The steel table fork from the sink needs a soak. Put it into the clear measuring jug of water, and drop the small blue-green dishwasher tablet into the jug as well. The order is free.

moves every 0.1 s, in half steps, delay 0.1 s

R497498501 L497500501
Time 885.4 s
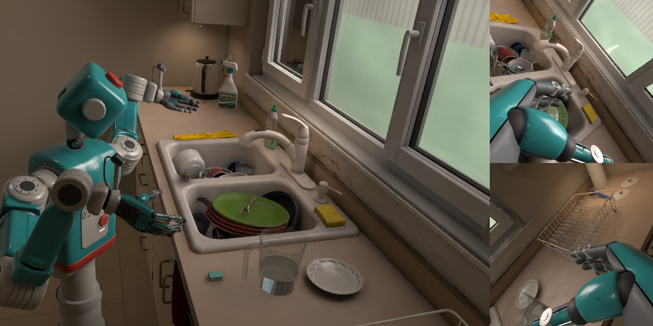C525 R477603417568521570564530429064t510492581i514569582m503570583r492570580l481569568e415636399 L475589532597515482488465407063t510508581i514431582m503430583r492430580l481431568e421599564

Rm500499500
R497500501i499500500m500487499r500493501l500499501
Ri497500500m500471490r500472496l501484505
Ri496500500m501463475r501460481l504464497
Rm501473471r502466465l505459479
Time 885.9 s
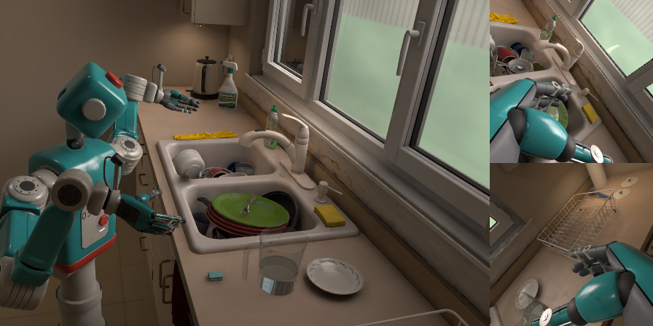C525 R477603417568521570564530429057t510492581i512569582m502549578r492552580l482560571e415636399 L475590532597515482488465407063t510508581i514431582m503430583r492430580l481431568e421599564

Rm501487479r502483468l503473470
Rr501496481l501492475
Rm501499495r500500494l500500490
hold
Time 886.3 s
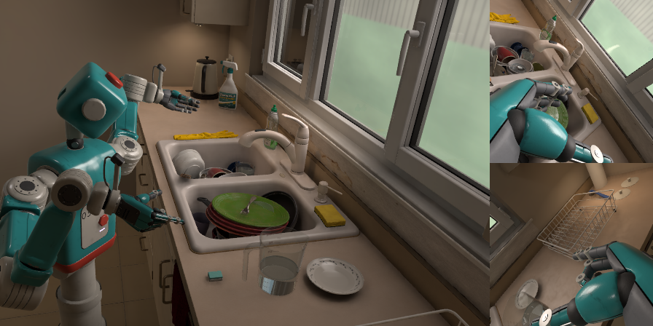C525 R477603417568521570564530429047t510492581i510569582m504529552r494526545l486525542e415636399 L475589532597515482488465407063t510508581i514431582m503430583r492430580l481431568e421599564

R497504501l500500498 L497504501
R497518501m500500499l500501498e484508491 L497518501e508518501
R497536501e477518486 L498536499e513536500
R498548499e477532488 L498548499e513548500
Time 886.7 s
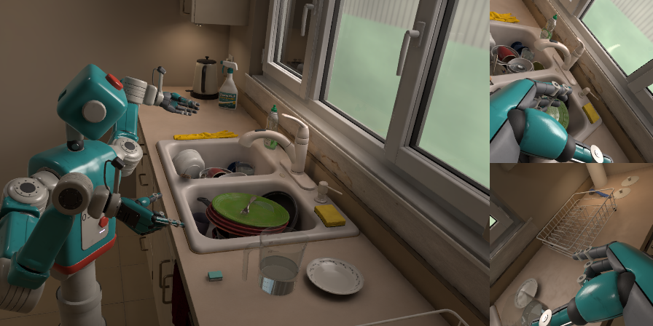C525 R477606417568521570564530429047t510492581i510569582m504529549r493526544l486526540e414637398 L475592532597515482488465407063t510508581i514431582m503430583r492430580l481431568e422601564

R498552499e482538492 L498552499e512550502
R497548501e487538494 L497548501e510548501
R497542501e491536495 L497542503e508546501
R497534501e496532494 L497536503e507542498
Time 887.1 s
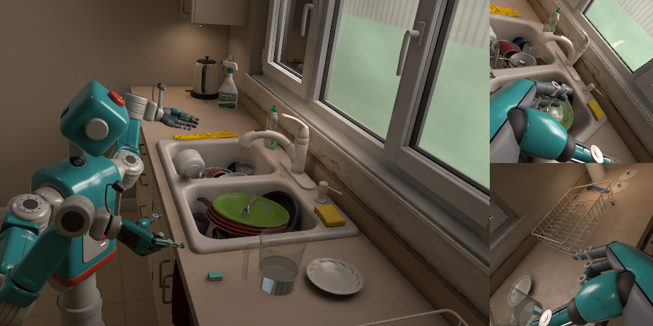C525 R477616417568521570564531429047t510492581i510569582m504529549r493526544l486526540e410644396 L475603532597515482489465407063t510508581i514431582m503430583r492430580l481431568e424611564

R496522501e501524496 L497524503e506534496
Re501510498 Le505516497
hold
L496498501
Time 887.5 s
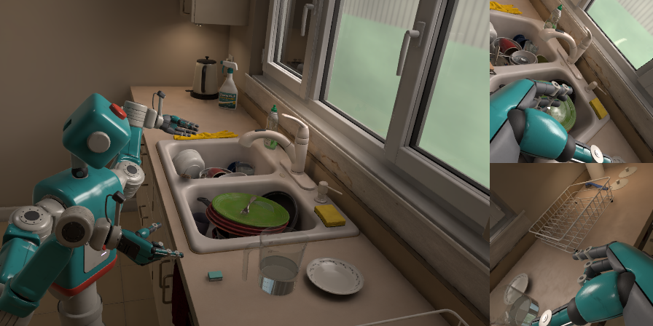C525 R477620416568521570564530429047t510492581i510569582m504529549r493526544l486526540e409649395 L475607532597515482488465407063t510508581i514431582m503430583r492430580l481431568e425619564

hold
hold
R502512513496492499500t500503501i500497501 L506496502491498497500t500496501i500503501m500505500r500505500l500503502e493494496
R506524525492486497500t500510502i500492502m500500499r500500499l500500499 L513492504480494496500t500488501i500512501m500512500r500512500l500509504e488490492
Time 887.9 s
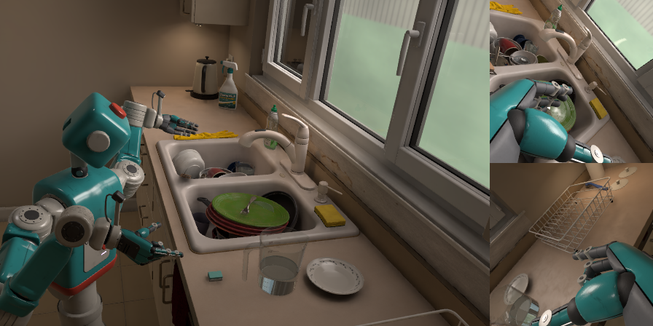C525 R477621417568521570564530429047t510492581i510569582m504529549r493526544l486526540e409648395 L475607532597514482488465407063t510508581i514431582m503430583r492430580l481431568e425618564

R510532533491480497500t500502501i500498501m499500500 L517490506473492493500t500487501m500512500r500512500l500510504e496488492
R511536535489478496500m499500500 L522488505467492491500t500489500i500510500m500512500r500512500l500510503e506488494
R514540540487474496500m500500501 L525488506465490492500t500491499i500508499m500512500r500512500l500508501
R515542543487472496500 L527490507463490492500t500490500i500509500m500510500r500510500l500506500
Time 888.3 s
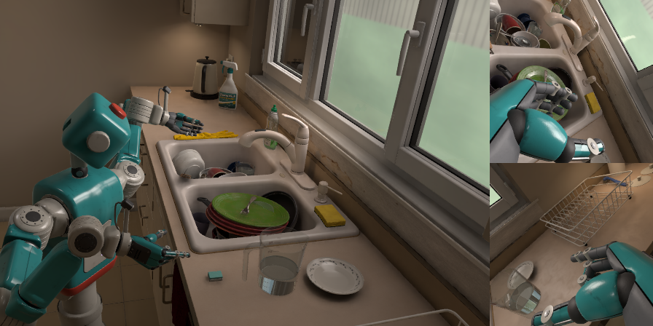C525 R479628424557526578574524437042t510496582i510566583m503529549r493526543l485526539e410652396 L480604533599506486491447416040t510494583i514444583m503445583r492444580l481443572e424616563

R515542545487472496500m501500500r500500501 L527492507463488492500t500495500i500506500m500505500r500505500l500505500
R515544545487472496500 L527494507463488492500t500496500i500505500m500503500r500503500l500505500
R515544545487472496500 L527496509465486492500t500495499i500504499m500503499r500501500
R515544545487472496500 L528498509465486492500t501483496i500509498m500506499
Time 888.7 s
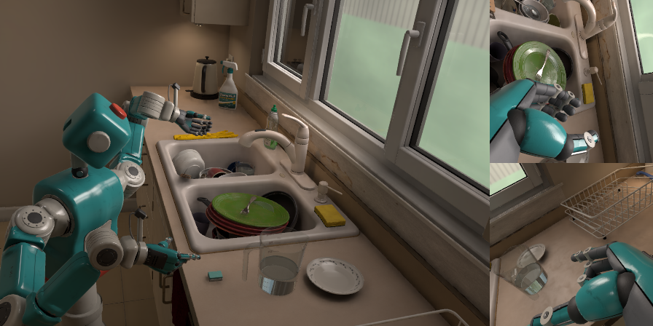C525 R483637433541532585586516452043t510495582i510567583m504529549r493526544l486526539e413657398 L486603535600498494494427432025t510487582i514452583m503452583r492452580l481450572e427614562

R515544545485472495500 L528500509465486492500t500499500i500501500m499500500
R515542543485472495500 L526500511465486492500m500498501
R515542543487472496500 L525502513465484492500i500496501
R513544544487472496500 L525504513466484493500
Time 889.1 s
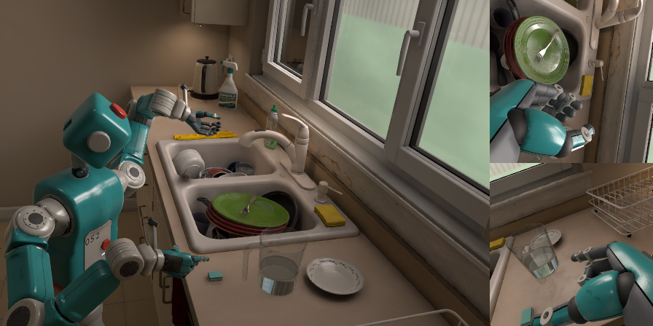C525 R486647442525540588595509470043t510495582i510567583m505529549r493526544l486526539e418662401 L493603537600493506496412453019t510483582i514454583m502454583r492453580l481451572e431613561

R513544544487472496500 L525506513466484493500
R515544545486472498500 L523506512466482495500
R515542545486472498500 L523508512466482495500
R515542545485472495500 L523510514466482493500
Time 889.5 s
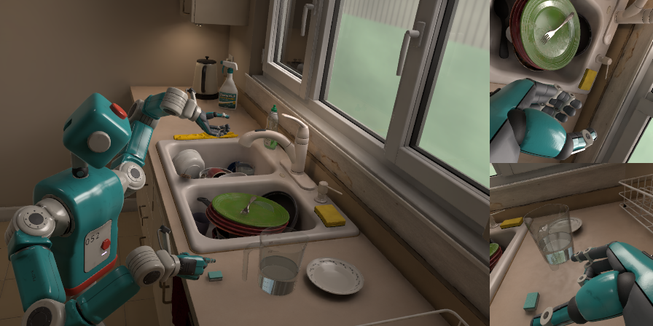C525 R489656452507548587599505489043t510495582i510567583m505529549r493526544l486526539e424665406 L499604540598492520497403476022t510485582i514453583m503453583r492453580l481451572e435613561

R513542544487474496500 L523512514466482493500
R513542544487474496500 L520512515466482495500
R512538540487474496500 L518514515468480496500
R509534537489476496500 L519514513470480496500
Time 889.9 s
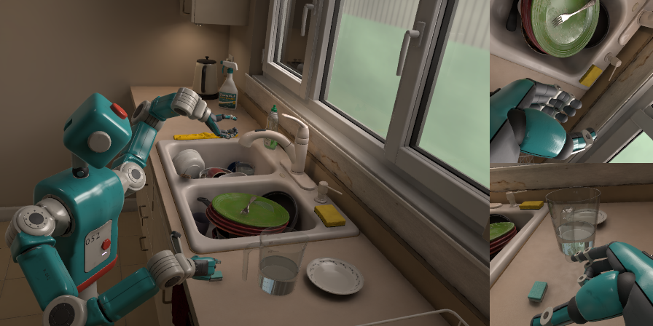C525 R492666461492557582600501508043t510495582i510567583m505529549r493526544l486526539e430667412 L504607544594495535495400499022t510485582i514453583m503453583r492453580l481451572e439613561

R508530532491480497500 L515512511474484496500
R508528528491482497500 L511512510476486496500
R506524525492486497500 L510510509480488498500
R504518520494488498500 L506508506486490498500
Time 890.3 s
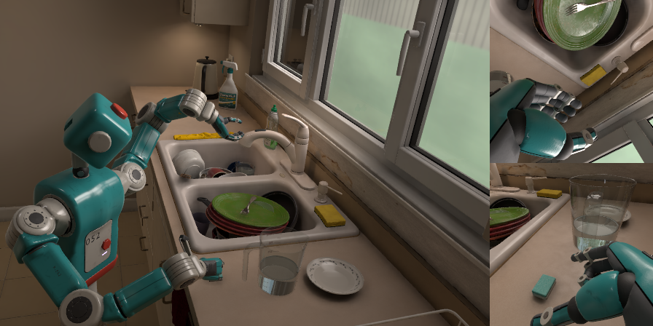C525 R495672467482563576597500523043t510495582i510567583m505529549r493526544l486526539e435668417 L508610547589500546491402518022t510485582i514453583m503453583r492453580l481451572e441615562

R501510511496492499500 L501504503492494497500
hold
hold
L496498499500500500500
hold
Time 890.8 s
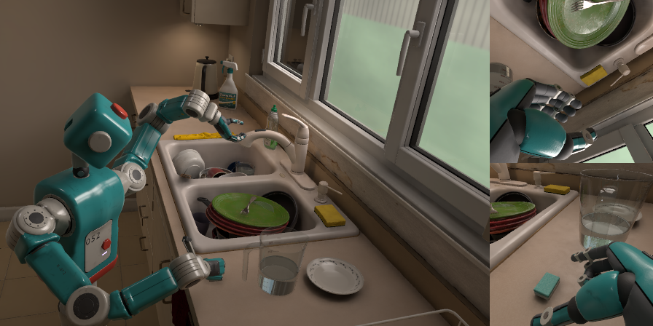C525 R495674469479564574596500527043t510495582i510567583m505529549r493526544l486526539e437667420 L509611547587502549489403522022t510485582i514453583m503453583r492453580l481451572e442615562

hold
R496500501
hold
L492498499
R496498499
hold
